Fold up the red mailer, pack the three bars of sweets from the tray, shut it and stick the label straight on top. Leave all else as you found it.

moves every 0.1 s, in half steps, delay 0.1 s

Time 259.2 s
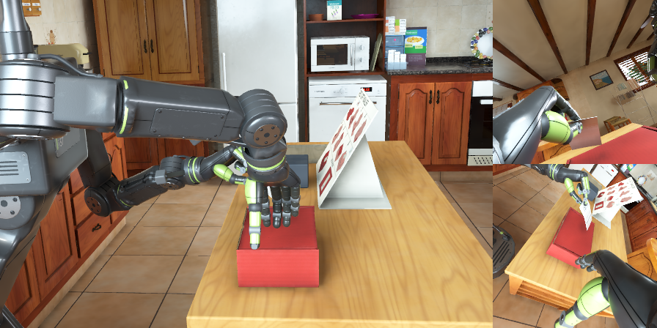C516 R505587462498600492525509596096t515488623i521606624m504606625r487607622l472604602e434524416 L501588534579543456453588503000t515459623i517449625m506455563r490457556l478458551e399618603

L498498442t503489497i502512496
L497498467
L498498489
hold
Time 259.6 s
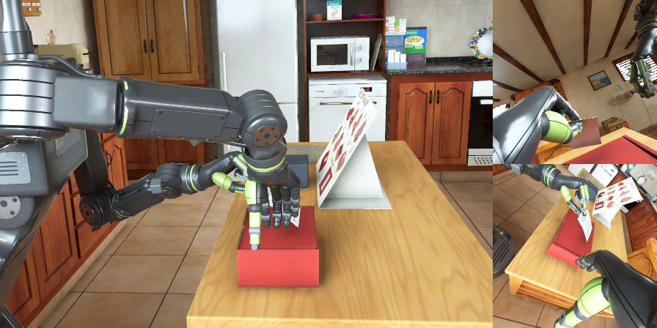C516 R505587462498600492525509596096t515488623i521606624m504606625r487607622l472604602e434524416 L501588520579543456453588504000t515459624i517449626m506455563r490457556l478458551e400619589

hold
hold
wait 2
L498498504
hold
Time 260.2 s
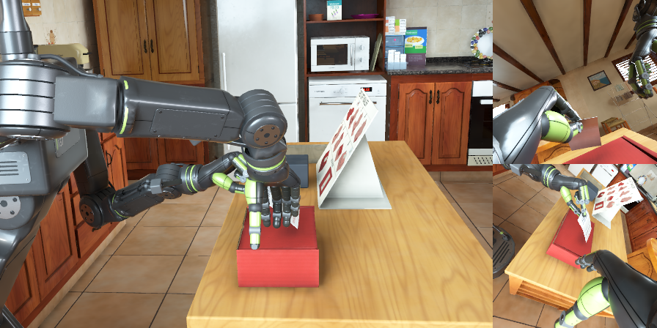C516 R505587462498600492525509596096t515488623i521606624m504606625r487607622l472604602e434524416 L501588520579543456453588504000t515459624i517449626m506455563r490457556l478458551e400619589

hold
L497498503
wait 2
Le515498516
Le533494538
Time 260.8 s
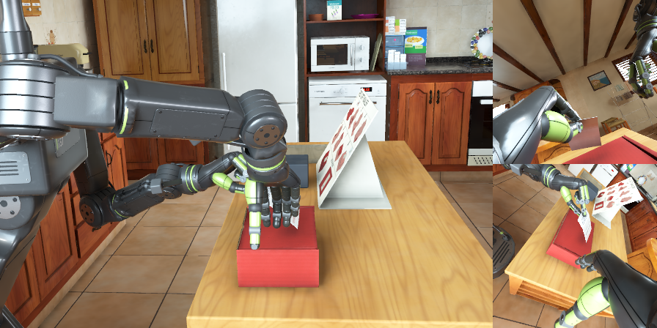C516 R505587462498600492525509596096t515488623i521606624m504606625r487607622l472604602e434524416 L501588520579543456453588503000t515459624i517449626m506455563r490457556l478458551e400619589

Le545488551
Le551482554
Le556476554
Le560470553
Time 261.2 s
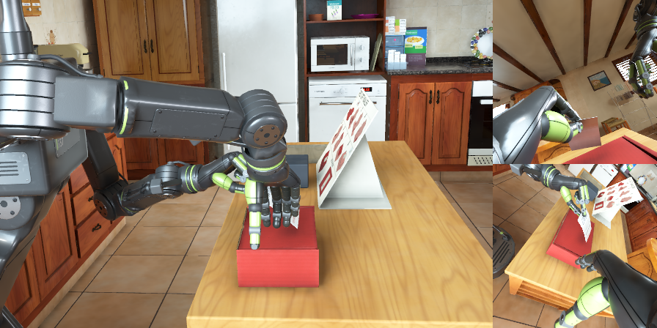C516 R505587462498600492525509596096t515488623i521606624m504606625r487607622l472604602e434524416 L501588520579543456453588503000t515459624i517449626m506455563r490457556l478458551e408617599

L500496503e562464549
L500498503500498500500e554466540
L501500504497498500500e529482517
L504500502492498500500e503500494
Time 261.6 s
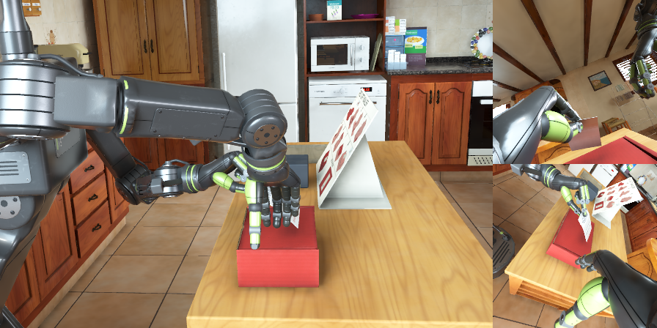C516 R505587462498600492525509596096t515488623i521606624m504606625r487607622l472604602e434524416 L501588520579543456453588503000t515459624i517449626m506455563r490457556l478458551e421610609

L508500500487496501500
L508502500484496501500
L510504502483496499500
L510504502484494498500
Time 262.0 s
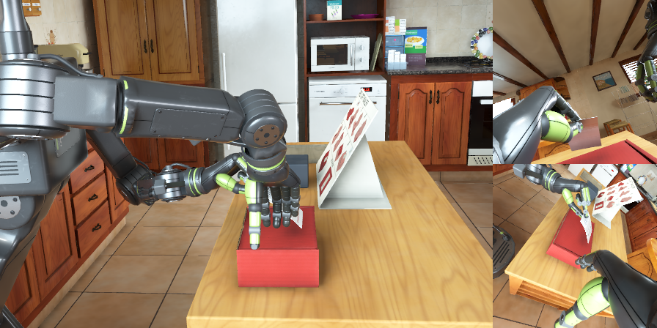C516 R505587462498600492525509596096t515488623i521606624m504606625r487607622l472604602e434524416 L503589520580540455453588494000t515459624i517449626m506455563r490457556l478458551e420611607

L508510503486494500500
L504516502489496500500
L496520501
R500498506 L489522502t504489495
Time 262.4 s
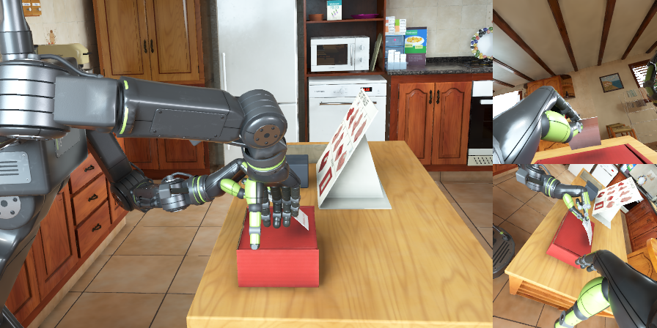C516 R505587462498600492525509596096t515488623i521606624m504606625r487607622l472604602e434524416 L506591520581535454454587484000t515459624i517449626m506455563r490457556l478458551e417613602

R501500516 L484522504
R506504533 L483522502
R514510558 L483520502
R520514580 L484520504
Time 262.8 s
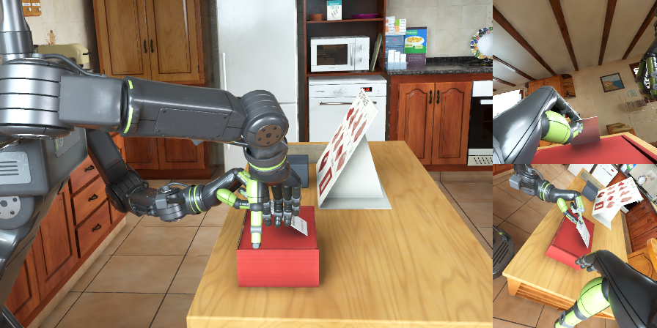C516 R506587465498600492525509596096t515488623i521606624m504606625r487607622l472604602e436524417 L503596520582534454454587483000t516460623i517449625m506455563r490457556l478458551e413614603

R525516594499500499500 L487520504
R526518601 L490518504
R526518601 L491516503
R525520600 L491518503
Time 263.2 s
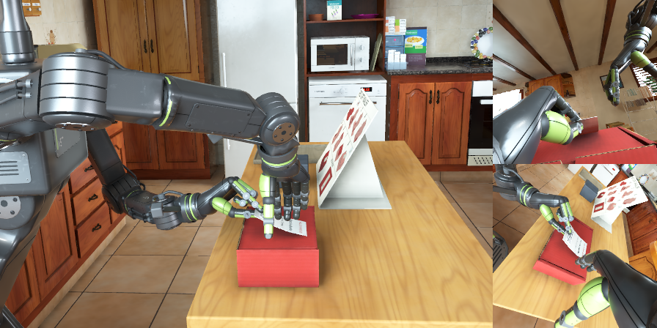C516 R511591484498600491525509596096t515488623i521606624m504606625r487607622l472604602e447523428 L500601520582534454454587483000t516460623i517449625m506455563r490457556l478458551e411615603

R523526588 L491518503
R517532571 L493516501
R507542540 L493512501
R500546511 L494508500
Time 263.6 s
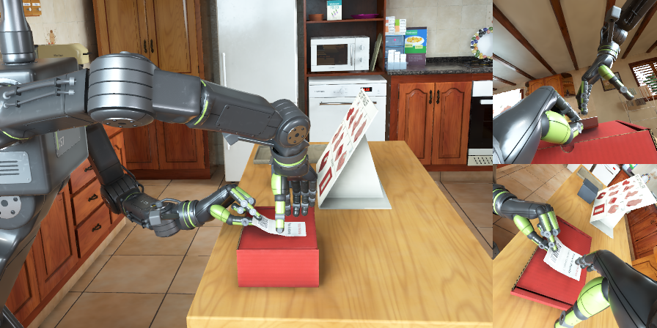C516 R517598503498600491525509597096t515488623i521606624m504606625r487607622l472604602e457526441 L499605520582534454454587483000t516460623i517449625m506455563r490457556l478458551e409615604

R497536497 L496504501
R496522498
R497516500
R497516500
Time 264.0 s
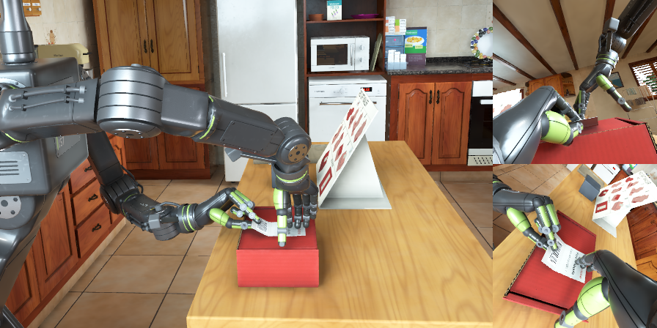C516 R517605505499600492525508597096t515488623i521606624m505606624r487607622l472604602e458530442 L499607520582534454454587483000t516460623i517449625m506455563r490457556l478458551e409615604

Rm499501501
Rm498502502
hold
hold
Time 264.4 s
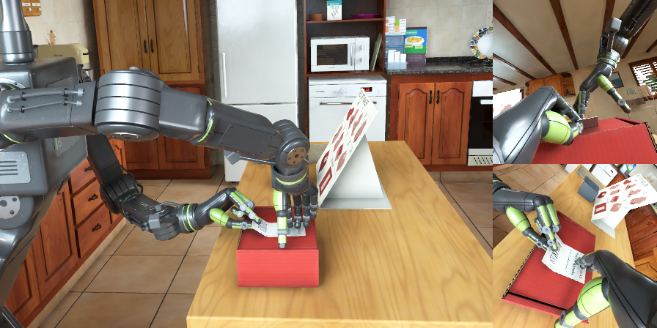C516 R517605505500600494525506597096t515488623i521606624m505605624r487607622l472604602e458531442 L499607520582535454454587483000t515460623i517449625m506455563r490457556l478458551e409615604

R496504498m498503501 Lt502493498i501507498
R493496498 Lt500498500i500502500
R482490501m498503501 L497496500t500502500i500499500
R470486503 L497494500t500504500i499497500
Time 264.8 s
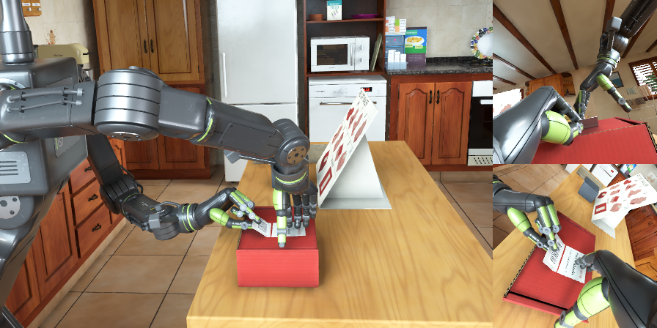C516 R517605505499600493525507597096t515488623i521606624m504606626r487607622l472604602e458530441 L499607520582535454453587483000t515460624i517449626m506455563r490457556l478458551e409615604

R465492503m500499500 L496492501t500508500i499492500m500500501r500501501l500500501
R466504502m501498499 L496492501t500512501i498488500m500502504r500502504l501502503
R479514501499502501500 Lt500513501i499491500m500501507r500501503l500501503
R493520501 Lt500512501m500500504r500501506l501502505
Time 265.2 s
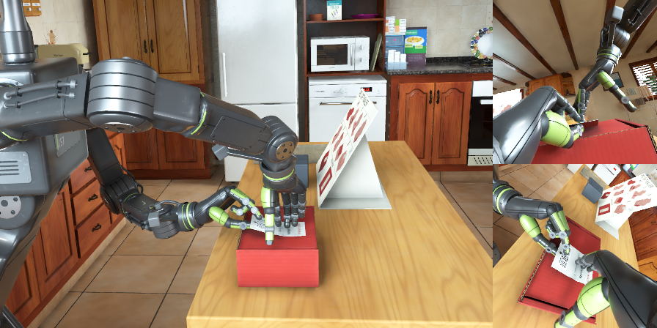C516 R511604505498600492525508597096t515488623i521606624m503607626r487607622l472604602e456527439 L499605520582534454454587483002t515465623i516441625m506456565r490458557l478459553e409615604

R496526501m501499500 Lt501511501m500500502
R496530498 Lm500500502r500500504l501501504
R494530497 L492506500t501510501i500501500r500500502
Rm499501502 L489506500m500500502r500500502
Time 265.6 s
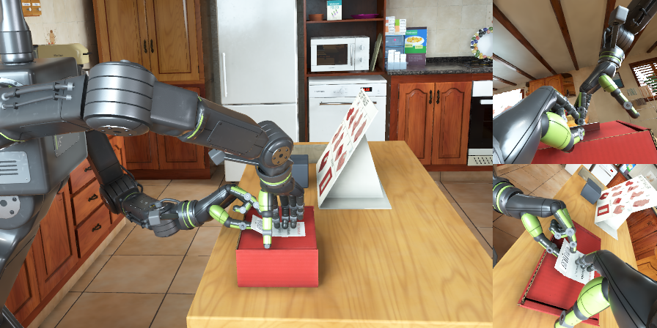C516 R511606506500600494526506596096t515488623i521606624m505605623r487607622l472604602e456528438 L499604521582534454454587483008t515470624i515437625m506457569r490459563l479461558e409615604

R493526498491498505500m499502503 L484508501t501510500m500500502l500500501
L479508501m500500502e494500511
Rm498502503 L473506501t501511500m500500502r500501501e490502512
R492526497m498503503 L465506500m500500502
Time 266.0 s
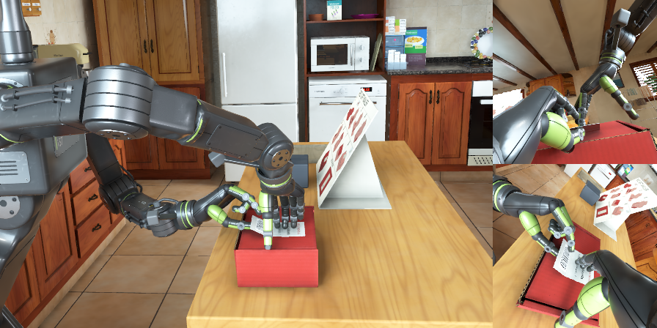C516 R511606506501600496525504597096t515488623i521606624m505605624r487607622l472604602e455529438 L498604521582534454454587483008t514470624i515437626m507457572r490459565l478461560e409615604

Rm497503503 L458506501
L455506501t502512501
L455508501t503512501
Rm494500503 L458508499t504512501
